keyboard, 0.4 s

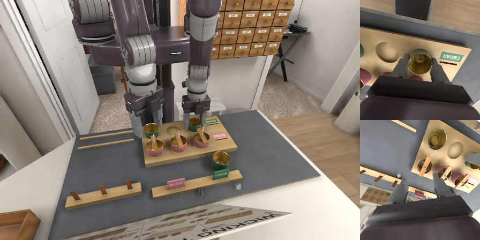R -89 358 421, 1 100 0, 68 -1 73, 64. L 63 463 566, 0 100 1, 97 0 24, 54. Base. Camera 513, 1 62 79, 100 -1 0

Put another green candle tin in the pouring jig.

L> d1 z15
